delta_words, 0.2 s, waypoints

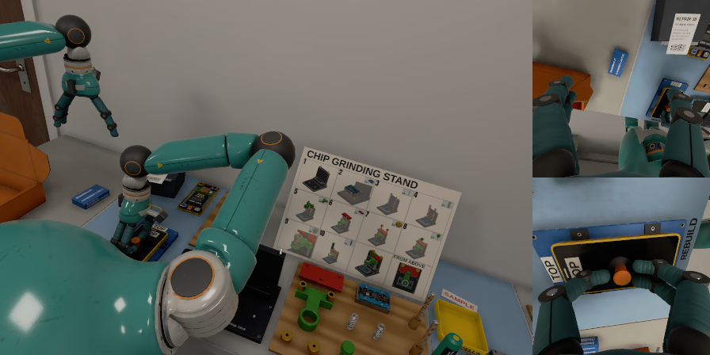R -229 649 624, -4 100 -9, -33 -10 -94, 27, tips 0 -23 129, 12 22 131, -12 21 131. L -411 445 831, 0 100 0, 99 0 -14, 126, tips 0 75 145, 12 -74 147, -12 -74 147. Base. Camera 687, 8 54 84, 99 -16 0

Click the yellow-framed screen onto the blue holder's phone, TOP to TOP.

R right 1 up 19 near 1 tipaway 0 close 1t500500500i500500500m500500500 L right 0
